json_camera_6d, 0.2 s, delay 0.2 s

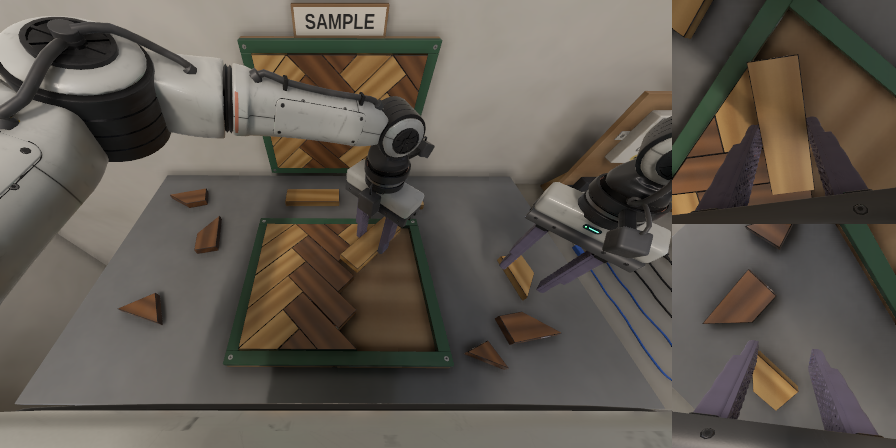R 344 88 437, 0 62 78, -70 -56 44, 54. L 79 32 525, 0 62 78, 70 56 -44, 49. Base. Head 0 52. Camera 500, 0 -62 -78
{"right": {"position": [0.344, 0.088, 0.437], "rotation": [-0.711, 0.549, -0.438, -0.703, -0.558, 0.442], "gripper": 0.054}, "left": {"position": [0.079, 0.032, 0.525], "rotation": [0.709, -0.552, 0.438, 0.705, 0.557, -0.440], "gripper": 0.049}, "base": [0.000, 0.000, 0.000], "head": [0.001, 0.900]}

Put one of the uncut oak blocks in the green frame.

{"right": {"position": [0.345, 0.088, 0.437], "rotation": [-0.712, 0.549, -0.437, -0.702, -0.557, 0.443], "gripper": 0.054}, "left": {"position": [0.078, 0.043, 0.539], "rotation": [0.710, -0.551, 0.438, 0.704, 0.565, -0.430], "gripper": 0.039}, "base": [0.000, 0.000, 0.000], "head": [-0.001, 0.899]}
